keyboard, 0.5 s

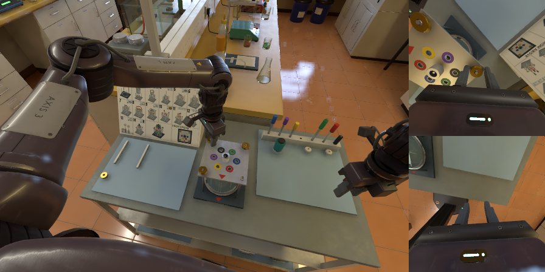R 376 482 199, 0 100 0, 100 0 7, 34. L 22 561 438, -1 100 0, -46 0 89, 36. Base. Camera 754, 0 78 63, 100 0 0

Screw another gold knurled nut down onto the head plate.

L> e1 x36
